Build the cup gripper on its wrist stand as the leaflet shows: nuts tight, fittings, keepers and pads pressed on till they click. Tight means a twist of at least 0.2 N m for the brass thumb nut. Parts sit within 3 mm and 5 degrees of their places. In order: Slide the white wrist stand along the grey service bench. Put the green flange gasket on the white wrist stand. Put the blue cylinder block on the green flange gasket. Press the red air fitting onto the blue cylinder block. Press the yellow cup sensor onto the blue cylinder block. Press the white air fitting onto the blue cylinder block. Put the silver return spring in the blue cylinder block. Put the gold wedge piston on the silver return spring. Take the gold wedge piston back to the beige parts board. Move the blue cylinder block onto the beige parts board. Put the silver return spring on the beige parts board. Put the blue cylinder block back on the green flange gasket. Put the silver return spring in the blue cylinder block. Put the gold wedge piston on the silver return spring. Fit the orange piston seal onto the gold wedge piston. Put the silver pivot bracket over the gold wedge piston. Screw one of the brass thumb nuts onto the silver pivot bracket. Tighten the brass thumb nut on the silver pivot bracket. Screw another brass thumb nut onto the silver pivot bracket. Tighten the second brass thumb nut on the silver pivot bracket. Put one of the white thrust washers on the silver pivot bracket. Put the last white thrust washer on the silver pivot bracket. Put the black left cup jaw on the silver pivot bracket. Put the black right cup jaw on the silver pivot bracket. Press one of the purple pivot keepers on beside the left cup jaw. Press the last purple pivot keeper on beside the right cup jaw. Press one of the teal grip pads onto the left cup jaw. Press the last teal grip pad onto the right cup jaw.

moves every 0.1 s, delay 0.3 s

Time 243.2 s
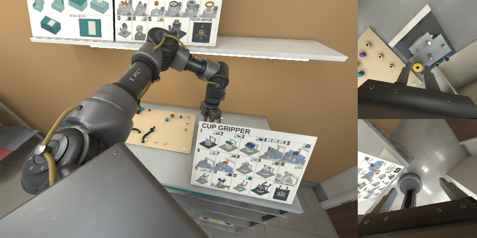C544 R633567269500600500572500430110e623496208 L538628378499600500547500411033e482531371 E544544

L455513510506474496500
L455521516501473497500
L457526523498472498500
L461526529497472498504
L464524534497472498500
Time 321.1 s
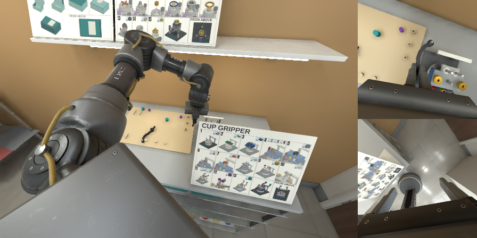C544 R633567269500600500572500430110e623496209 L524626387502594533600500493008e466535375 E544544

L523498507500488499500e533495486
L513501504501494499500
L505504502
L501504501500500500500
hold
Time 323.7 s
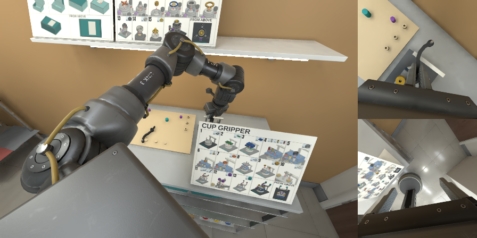C544 R633567269500600500572500430110e623496209 L544629392491594532597500526008e497535366 E544544

L500505500
L500505500
L500504500
hold
L500501500
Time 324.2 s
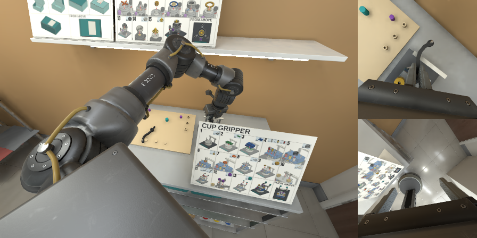C544 R633567269500600500572500430110e623496209 L544631392491594532597500526008e497537366 E544544

L500501500500500500514
L500501500500500500509
hold
hold
hold
hold
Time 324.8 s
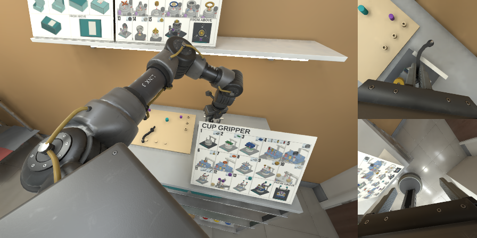C544 R633567269500600500572500430110e623496209 L544632392491594532597500526012e497538366 E544544

hold
hold
L499490500
L497481500500499500500
L492480499500495499500
L485486499500489500500e492489501
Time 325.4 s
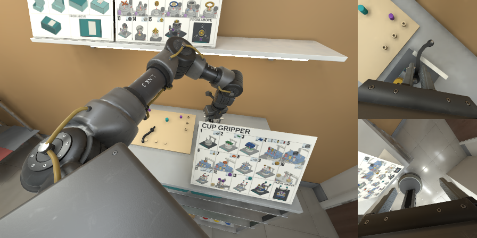C544 R633567269500600500572500430110e623496209 L544632392491594532597500526017e497538366 E544544

L474495498500482500500e492489501
L464504498500475500500e488494504
L457513497500471500500
L456519497500471500500e483509509
L456518497499471500500e483507508
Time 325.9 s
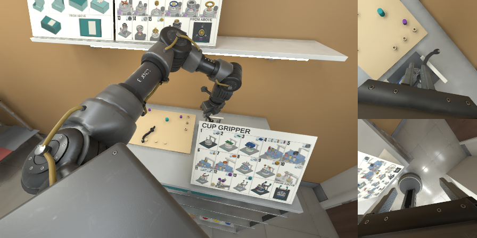C544 R633567269500600500572500430110e623496209 L534626391484594530588499548017e492532367 E544544

L458514497499471500500e480506508
L459510496500471500500e476508509
L458509496500471501503e474509509
L458509496500470501500e470509509
L458509496500470500500e469509508
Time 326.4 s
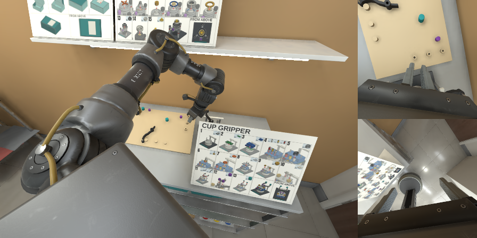C544 R633567269500600500572500430110e623496208 L514634390473594519557500582017e484535371 E544544

L459509496500471500500e471501505
L459509496499471500500e470500504
L460508495499471500500
L460508496500471500500
L459509496500471500500
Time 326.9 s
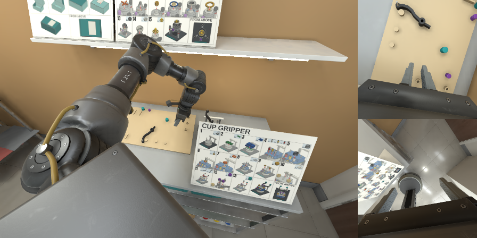C544 R633567269500600500572500430110e623496208 L491639388467594501503500600020e466538375 E544544

L460509496500471500500
L460509496500471500500
L461508496500471500500
L463508496500473500500
L467507497500475500500
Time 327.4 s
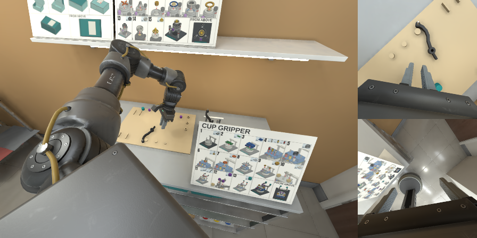C544 R633567269500600500572500430110e623496208 L470644386471594485453500588020e445544376 E544544

L474506498500481500500
L482504498500486500500
L489502499500491500500
L494501499500495500500
hold
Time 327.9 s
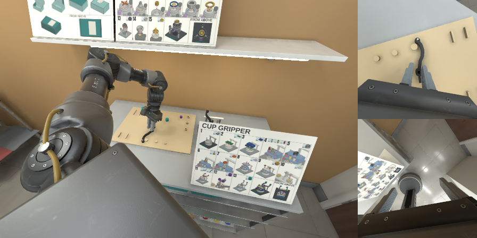C544 R633567269500600500572500430110e623496208 L455647385479594475423500563020e429548373 E544544

hold
hold
L500506500
L500513500
L500516500
L500515500
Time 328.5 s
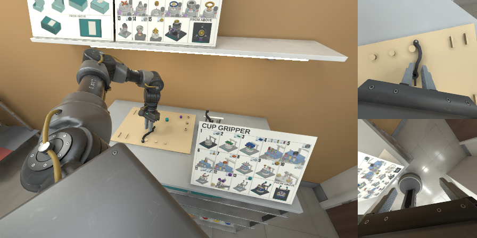C544 R633567269500600500572500430110e623496209 L454647385480594474420500560020e427548373 E544544

L499511500
L500507500500500500500
L500503500
hold
hold
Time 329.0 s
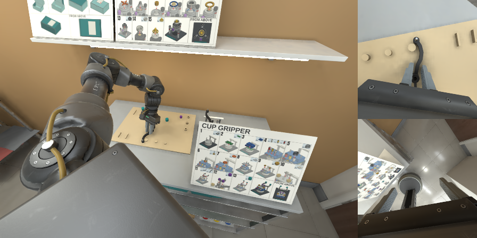C544 R633567269500600500572500430110e623496208 L453654385480594473420500560020e429552373 E544544

L500500500500500500479
hold
hold
hold
hold
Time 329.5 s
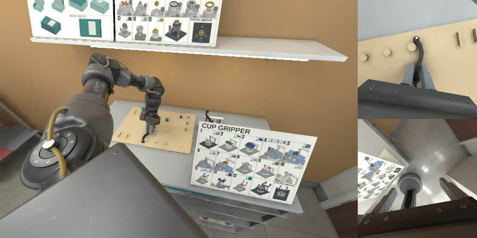C544 R633567269500600500572500430110e623496208 L454655385480594473420500560011e429552374 E544544

hold
L500490500
L501480499500501500500
L506476499500505500500
L512479498500512500500
L522483498500520501500e521486506
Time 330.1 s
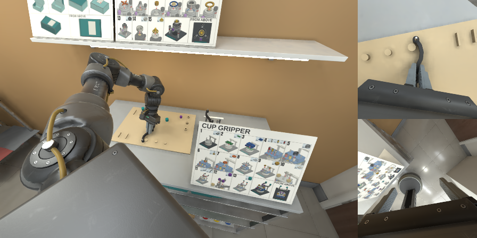C544 R633567269500600500572500430110e623496208 L454652385480594473420500560008e429552373 E544544

L529487498500526501500e532486507
L533489497499529501500
L533490497499529500500
L533489498500529500500
L532490498500529500500
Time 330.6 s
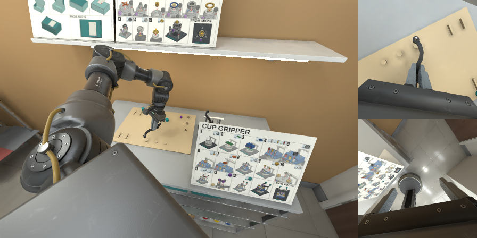C544 R633567269500600500572500430110e623496208 L463644384473594481442500582008e435545375 E544544

L533489498500530500500
L533489499500529500500e533486499
L534489499500529500500e535483497
L535490499500529500500e535480495
L535490499500530499500e533482494
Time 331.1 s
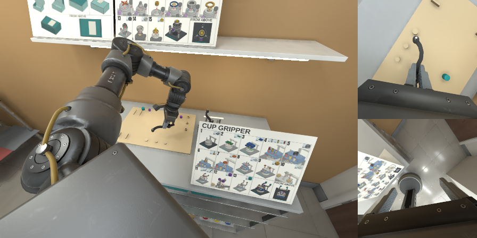C544 R633567269500600500572500430110e623496208 L482638383466594499496500600008e456539376 E544544

L534489499500530499500e530485493
L534489500500529500500
L535490500500529500500
L536489501500529500500
L535489500500529500500
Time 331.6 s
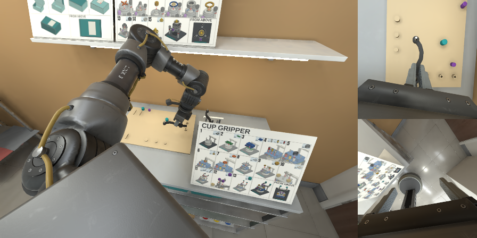C544 R633567269500600500572500430110e623496209 L499632382470594515547500589008e472531373 E544544

L536489501500529500500
L536490501500530499500
L536490502500530499500
L536490502500529500500
L536490503500529500500
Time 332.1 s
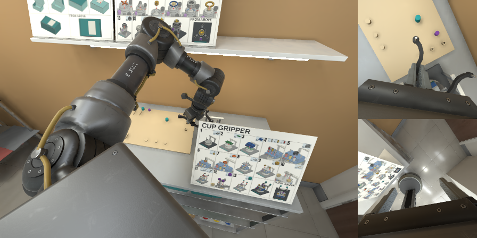C544 R633567269500600500572500430110e623496209 L516627382480594527581501558008e480527370 E544544

L537490503500530499500
L536492505500530499500e503503500
L535495506500529500500e502511503
L534499509501529500500e503513503
L533500510501529499500e502513503
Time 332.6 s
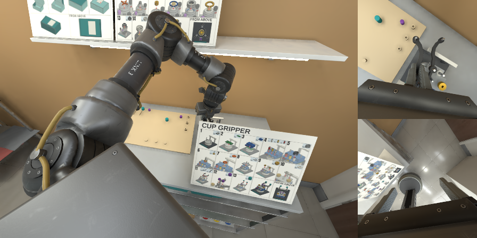C544 R633567269500600500572500430110e623496209 L534622384497594533600500509008e486524367 E544544

L532501509500528499500e502513503
L529501509500526499500e502510502
L522501506500520499500e503507501
L513502503500513500500
L507504501500507500500
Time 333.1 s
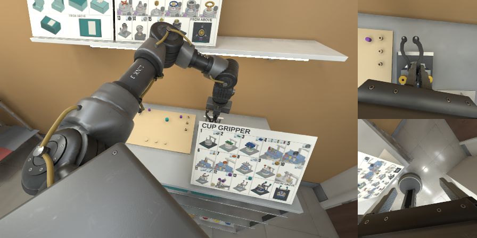C544 R633567269500600500572500430110e623496208 L553622388514594530590500456008e488530368 E544544

L503506501
hold
hold
L500500500
hold
